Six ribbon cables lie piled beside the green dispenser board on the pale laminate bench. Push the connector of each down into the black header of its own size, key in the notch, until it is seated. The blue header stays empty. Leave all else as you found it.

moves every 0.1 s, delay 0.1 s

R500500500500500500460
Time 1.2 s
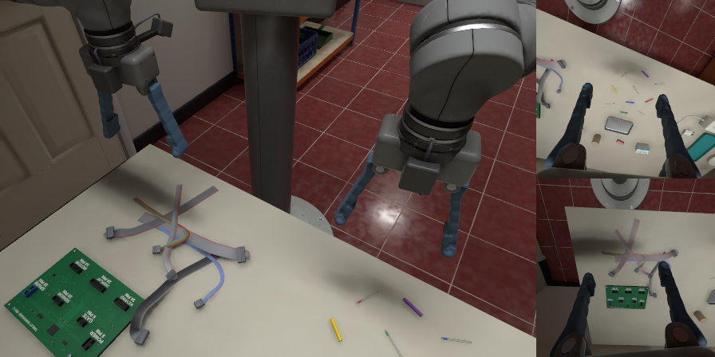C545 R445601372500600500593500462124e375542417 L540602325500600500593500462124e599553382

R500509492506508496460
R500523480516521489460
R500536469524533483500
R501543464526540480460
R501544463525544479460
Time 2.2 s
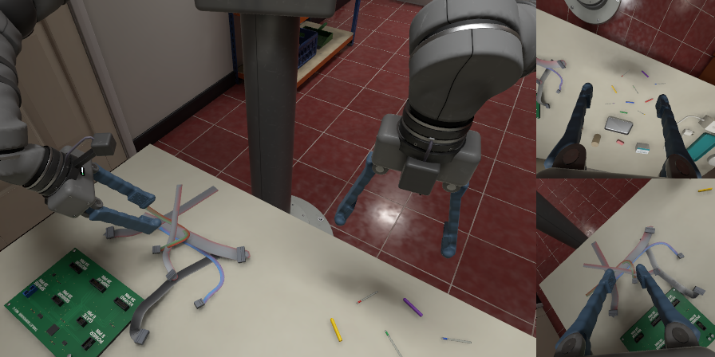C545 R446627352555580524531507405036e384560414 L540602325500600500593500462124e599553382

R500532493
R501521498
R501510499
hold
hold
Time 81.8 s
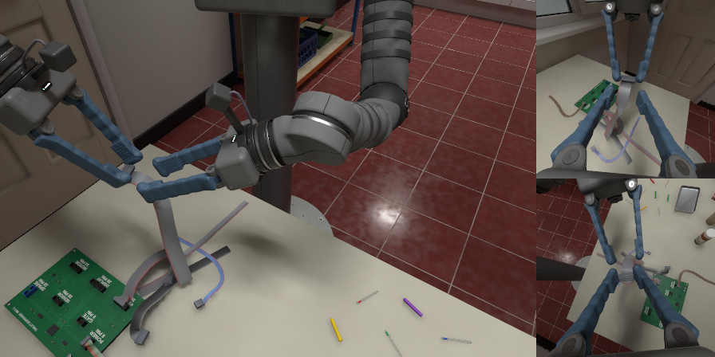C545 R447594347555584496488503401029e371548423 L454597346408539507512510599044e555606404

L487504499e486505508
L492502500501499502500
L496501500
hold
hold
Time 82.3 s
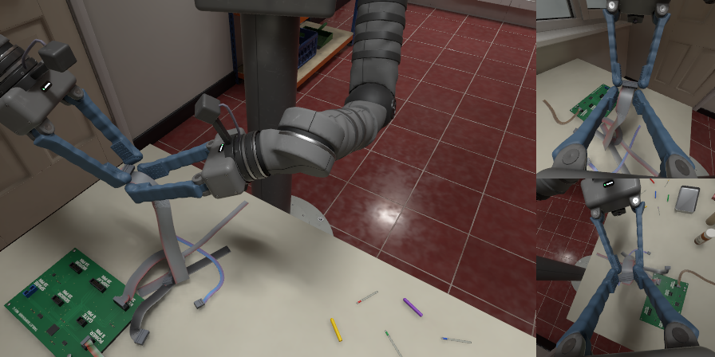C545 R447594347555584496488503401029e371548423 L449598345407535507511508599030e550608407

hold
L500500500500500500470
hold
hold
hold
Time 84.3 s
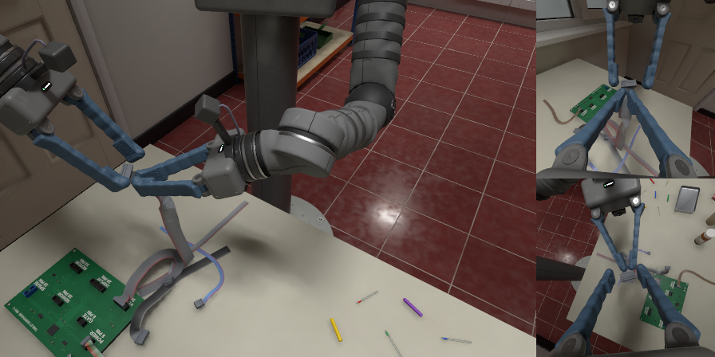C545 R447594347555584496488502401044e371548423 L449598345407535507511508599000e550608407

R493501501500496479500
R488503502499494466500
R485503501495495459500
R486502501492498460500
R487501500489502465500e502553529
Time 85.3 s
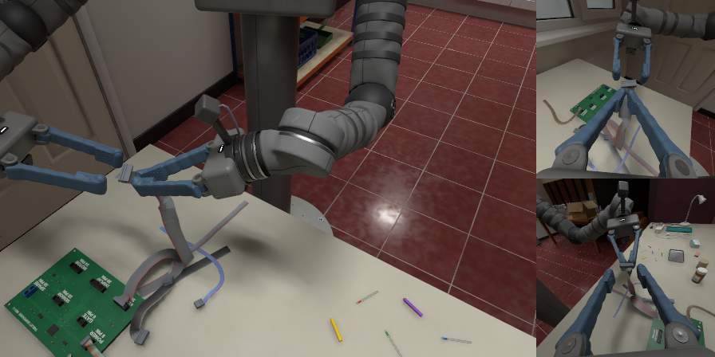C545 R440595348596527489490492401044e371577438 L449598345407535507511508599000e550608407

hold
R500500500500500499500
hold
hold
hold
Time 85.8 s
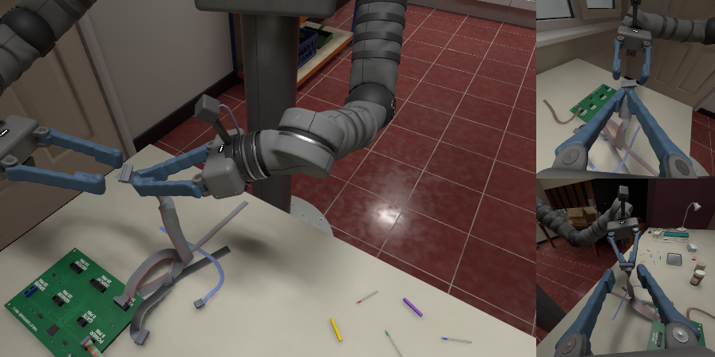C545 R440595348596523487489491401044e372581440 L449598345407535507511508599000e550608407

R503499498511495503497e509494482
R507499496521492506500e515485465
R511499495523491506500
R511501497517494506500
R510502499509497504500
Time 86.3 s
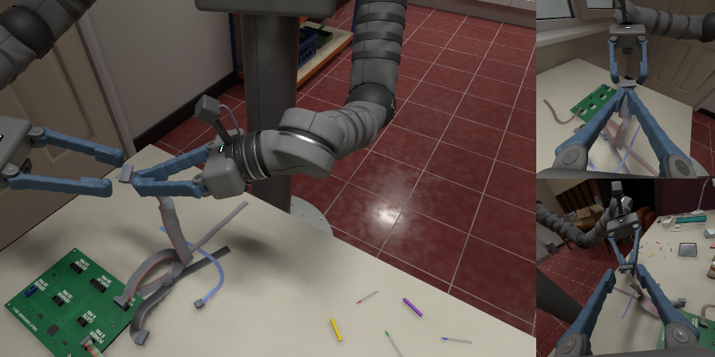C545 R442595347596529500497511401041e376578432 L449598345407535507511508599000e550608407

R509502500
R507502500
R504501500500500500460
hold
hold
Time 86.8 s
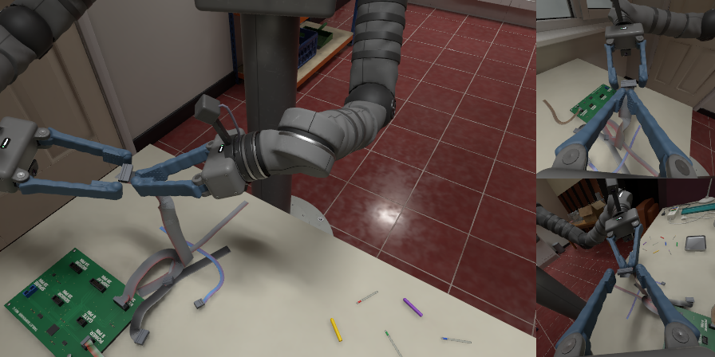C545 R445595347595531503498516401041e378576428 L449598345407535507511508599000e550608407

hold
hold
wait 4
R501496500 L499502500
R503493499 L499503500
R505490498 L498504501
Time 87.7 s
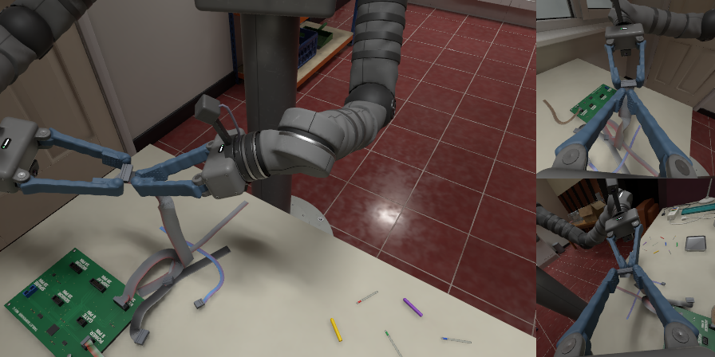C545 R445595347595531503498516401028e378577428 L449598345407535507511508599000e550608407

R507490498 L497504501
R510492497 L495504502
R511495497 L495503502500500500512
R508497498 L496502501
hold
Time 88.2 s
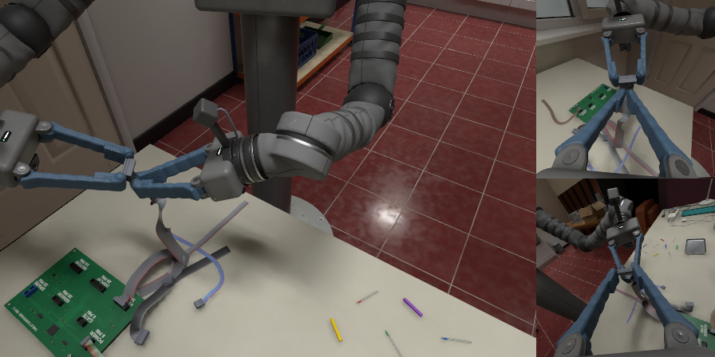C545 R448592346595532503498516401028e378575427 L448600346406535507511508599000e549608407

hold
hold
hold
R499499500 L502499500500500500532
R492492501498499500500 L513495499
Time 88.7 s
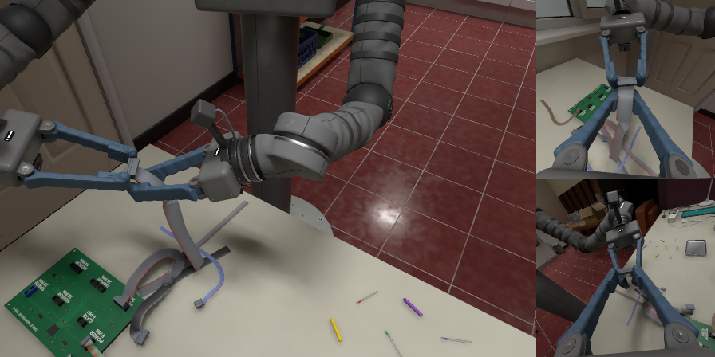C545 R449591346595531503498516401028e379576426 L448600346406535507511508599012e548608408

R484486503496497501500 L525490498
R478484506489494503500 L524491498
R477488511481491505500
R479497518471486508500 L505498500500500500500
R481504524463481510500 L501499500
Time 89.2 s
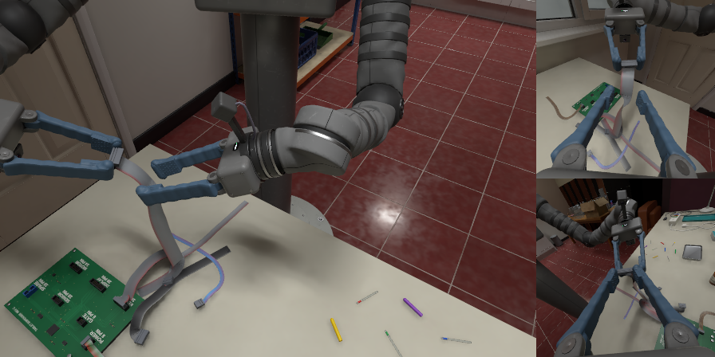C545 R443587347594534505503505400028e376572427 L454598345406535507510508599044e554608407

R484510529457475511500
R485512531453471512500
R486513533453468512500e494510516
R487513532453466512500
R488514530455463511500
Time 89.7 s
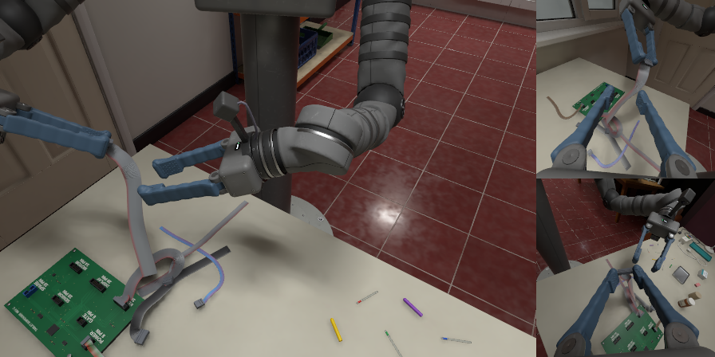C545 R436590359585553508538451421028e372574434 L455597345406535507511508599044e554608407

R489515526457461511500
R491516520459459510500e505511502
R492516513460457510500e510512497
R494518505462455510500e513510491
R495519497463454510500e509501488
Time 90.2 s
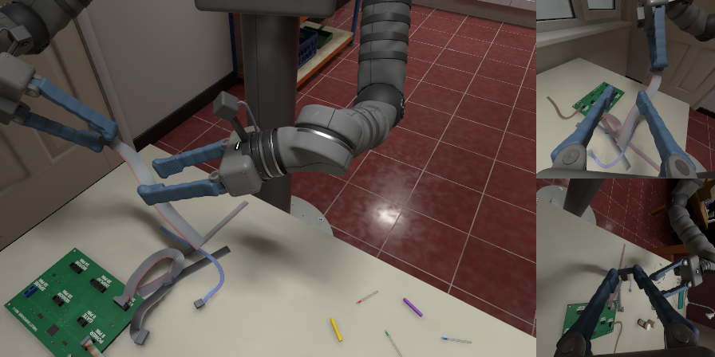C545 R432596369569571512572431494028e372579438 L455597345406535507511508599044e554608407

R497521488465453510500e509495483
R498522482467451510500e511493480
R498524476469450509500e515494477
R498525473471449509500e518496476
R498526472473448510500e520497477
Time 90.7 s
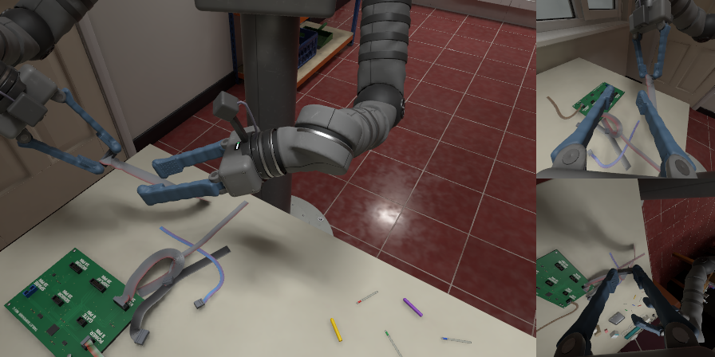C545 R430605364549586514556457571028e377579431 L455597345406535507511508599044e554608407

R498526472475447510500e521498478
R497526471477446510500e524502479
R496526471479445510500e525504481
R495527471482444511500e525503482
R494527471484444512500e527507484
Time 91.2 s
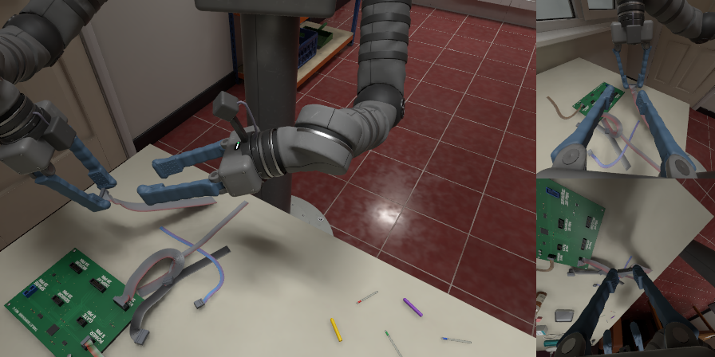C545 R429616353527596511489491599028e386578421 L455597345406535507511508599044e554608407

R493528471486446511500
R493529470489451510500
R492532469493462508500
R492536469495474507500
R492537470497486504500
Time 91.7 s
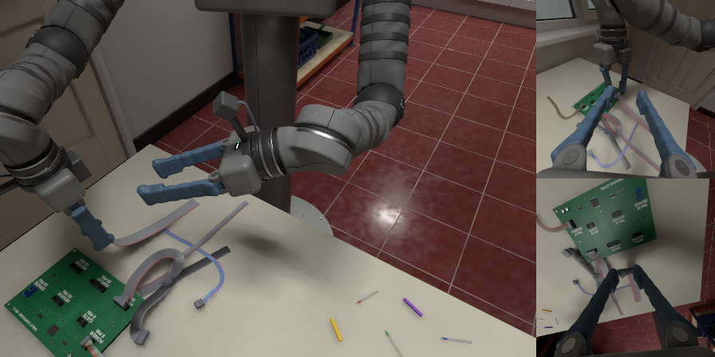C545 R426627340507600507426501567028e400582414 L455597345406535507511508599044e554608407

R493535474497493503500
R495529481
R498522490
R499515496
R500510499
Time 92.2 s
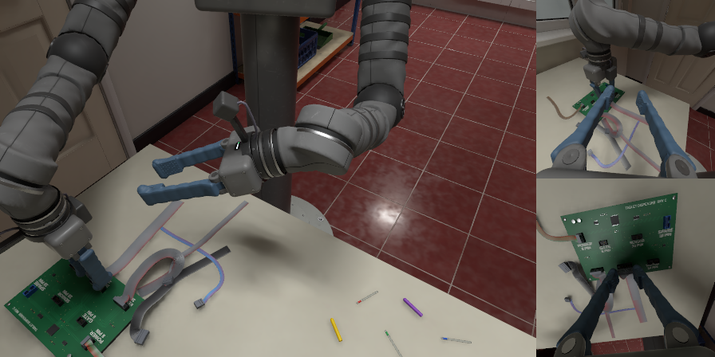C545 R424640331502600505417499556028e410582410 L455597345406535507511508599044e554608407

hold
hold
hold
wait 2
R500501501498496500500
R500501502497493500500
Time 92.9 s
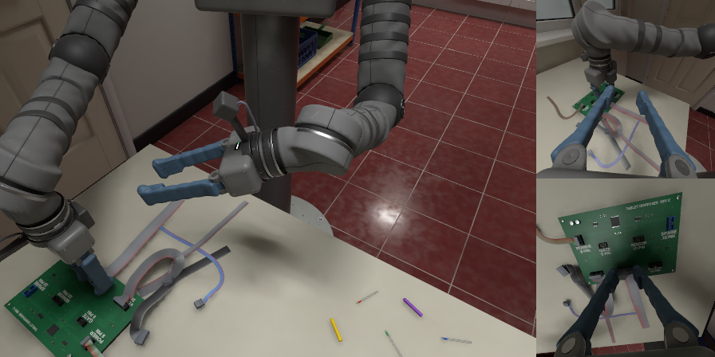C545 R424643330502600504417499556028e410583410 L455597345406535507511508599044e554608407

R500500502496496500500
R500501502497502500500
R501501502498507500500
R501501501499508500500
R501501501500504500500
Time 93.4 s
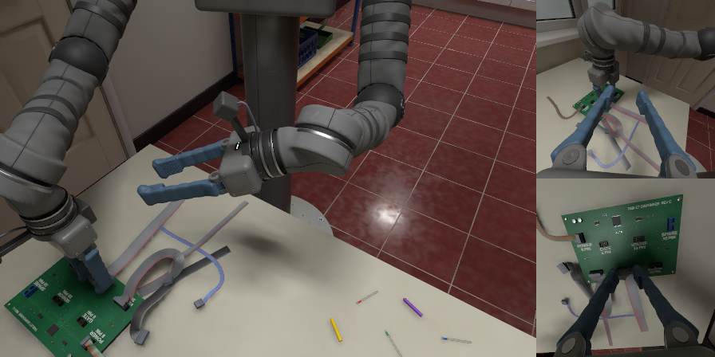C545 R424643331501600499416501555028e408585413 L455597345406535507511508599044e554608407

R500501501500499500500
R500501501500495500500
R500501502501494500500
R500502501502498499500
R500503501503503498500
